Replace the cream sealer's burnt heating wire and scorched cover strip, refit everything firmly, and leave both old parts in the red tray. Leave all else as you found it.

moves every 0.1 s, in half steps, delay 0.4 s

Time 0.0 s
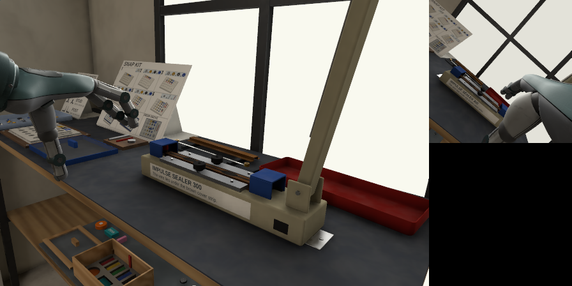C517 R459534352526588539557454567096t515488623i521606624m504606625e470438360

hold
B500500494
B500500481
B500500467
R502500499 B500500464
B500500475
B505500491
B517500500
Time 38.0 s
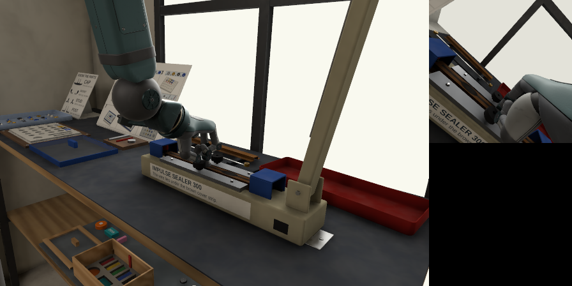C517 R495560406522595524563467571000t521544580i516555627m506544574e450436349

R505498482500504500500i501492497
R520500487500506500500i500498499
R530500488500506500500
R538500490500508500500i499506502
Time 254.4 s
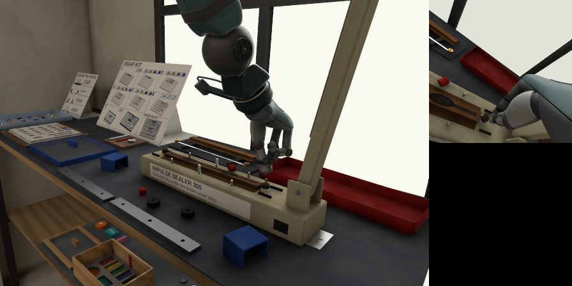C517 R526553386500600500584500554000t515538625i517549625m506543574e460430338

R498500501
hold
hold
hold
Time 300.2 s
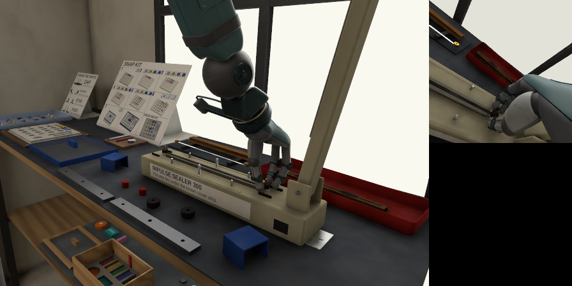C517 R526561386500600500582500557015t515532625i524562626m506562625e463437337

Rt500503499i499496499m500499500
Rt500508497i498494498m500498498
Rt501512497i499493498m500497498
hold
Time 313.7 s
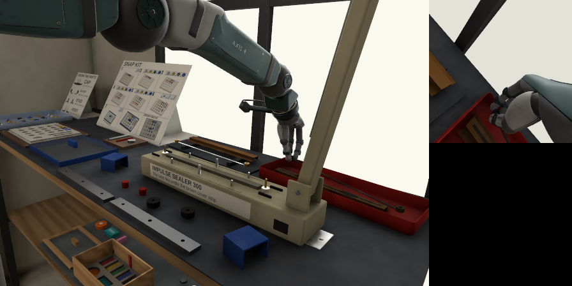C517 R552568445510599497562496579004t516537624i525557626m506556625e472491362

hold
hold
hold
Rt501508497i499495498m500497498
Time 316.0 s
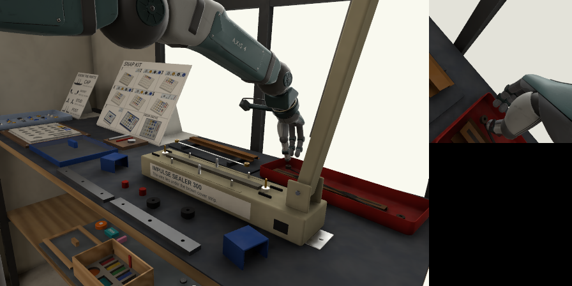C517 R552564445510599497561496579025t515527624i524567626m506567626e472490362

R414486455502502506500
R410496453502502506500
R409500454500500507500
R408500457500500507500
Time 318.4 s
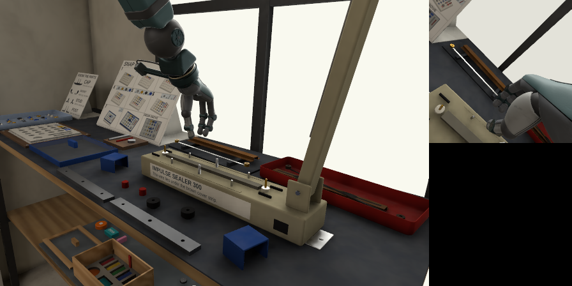C517 R490548429500600500563500578024t515527624i524567626m506566626e437432356

B563500499
B558500499
B550500500
B540500500
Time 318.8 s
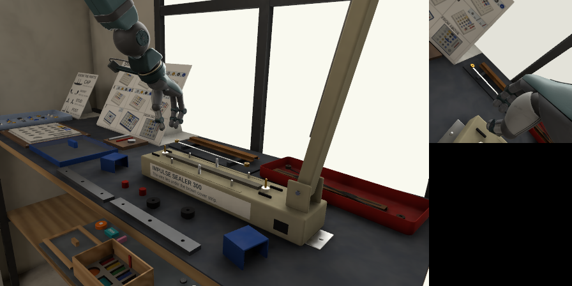C517 R467548449500600500563500578024t515527624i524567626m506566626e417432374

B529500500
B517500500
B506500497
B501500484
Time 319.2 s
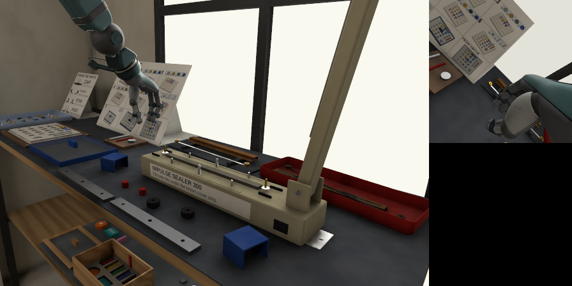C517 R450548464500600500563500578024t515527624i524567626m506566626e399432390

B499500466
R500500500 B500500450
R502500499 B500500443
B500500446
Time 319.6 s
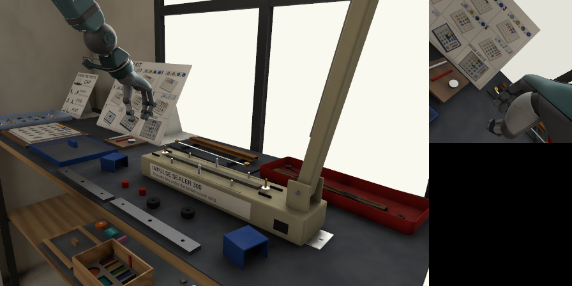C517 R446548468500600500563500578024t515527624i524567626m506566626e392432396

B499500458
R498500501 B500500476
hold
R497500502
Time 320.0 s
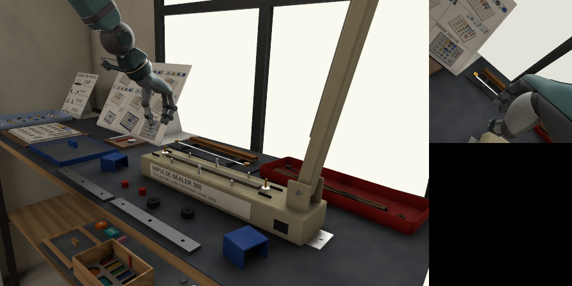C517 R464548455500600500574500568024t515527624i524567626m506566626e399432392

hold
R502498499
hold
hold
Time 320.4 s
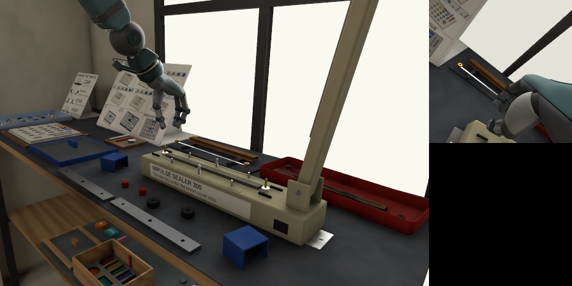C517 R471548449500600500578500563024t515527624i524567626m506566626e403432389

R503500501
R519500497501504502500
R542502495501510502500
R568502492504514502500
R589502490504518502500
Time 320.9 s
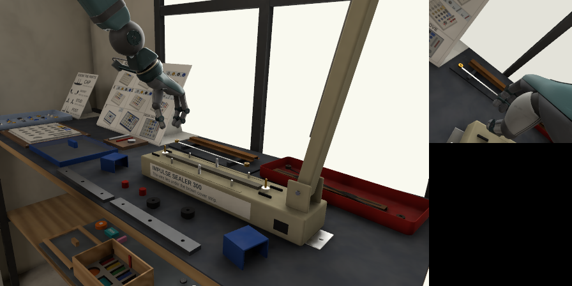C517 R471548449500600500578500563024t515527624i524567626m506566626e403432389

R599504488504520502500
R604504488506520501500
R607502486506520501500
R607502486506518501500
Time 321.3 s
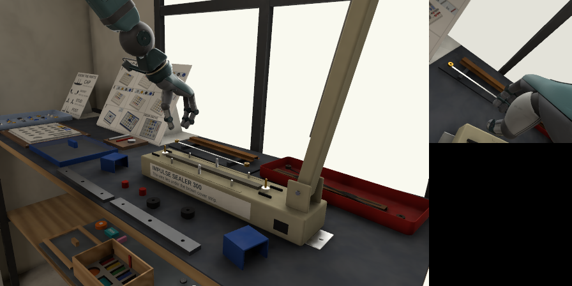C517 R477548448499600501580500560024t515527624i524567626m506566626e407435389

R606506487506518501500
R601514487506518501500
R576540489504512500500
R545566492503508498500
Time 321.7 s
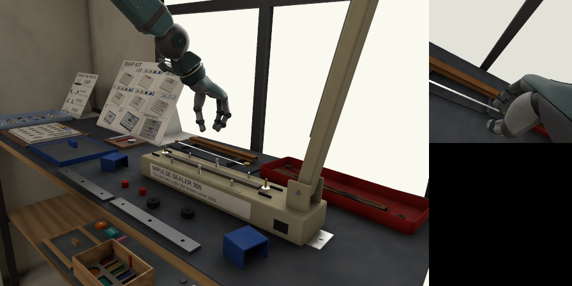C517 R498549447497600504588500548024t515527624i524567626m506566626e417445389

R519566497
R506548498
R502524499
R499508498
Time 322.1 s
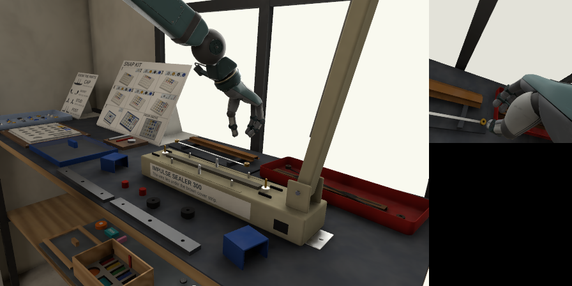C517 R520553444496600509594501535024t515527624i524567626m506566626e427460389

R499502498500500500500
hold
R500502500
R499514503
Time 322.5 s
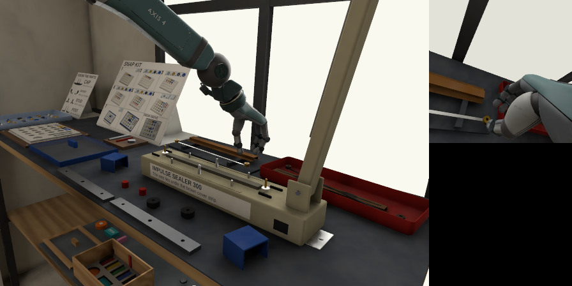C517 R523564444497599510594500534024t515527624i524567626m506566626e430468390

R499528503
R500534500
R500530500
R500524500
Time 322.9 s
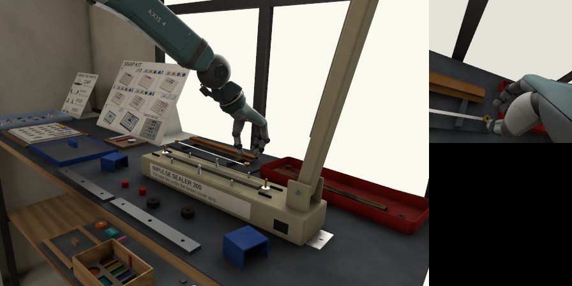C517 R523564444497599510594500534024t515527624i524567626m506566626e430469390

R500520500
hold
hold
R500500500
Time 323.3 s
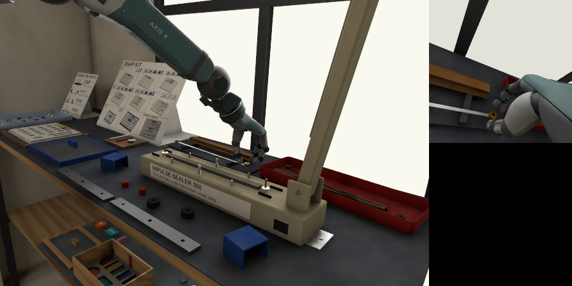C517 R523571444496599510594500534024t515527624i524567626m506566626e432473391

hold
R500500500t500505500i500494500m500494500
hold
Rt500505500i500494500m500494500
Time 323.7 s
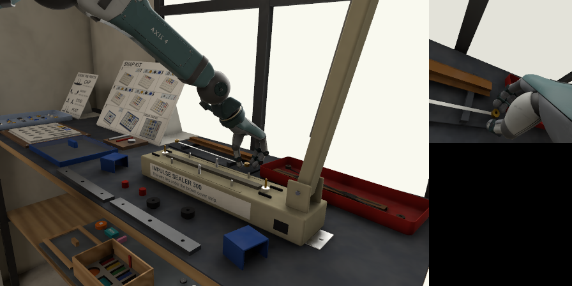C517 R523573444496599510594500534024t515527624i524567626m506566626e432475391

Rt500505500i500493500m500494500
Rt500505500i500494500m500494500
Rt500505500i500493500m500494500
Rt500500499i500498499
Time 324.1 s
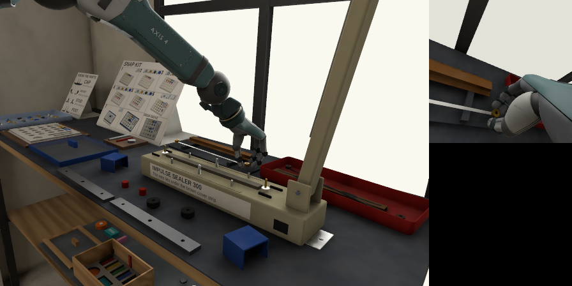C517 R523573444497599510594500534016t515531624i524562626m506561626e432475391

Rt501507498i499495498m500497498
Rt501514495i498493497m500495496
Rt502520494i498492497m499493496
Rt502518494i498492497
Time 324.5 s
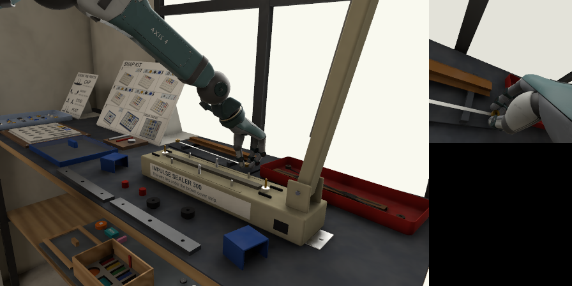C517 R523573444497599510594500534007t515534625i524556627m506556626e432475391

Ri498491497
Ri498490496m500492496
hold
hold
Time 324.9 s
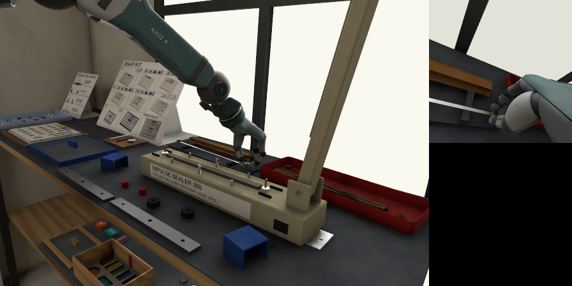C517 R523573444497599510594500534005t515536624i524556626m506555625e432475391

R500490500
R500482500
R500476500
R498476501
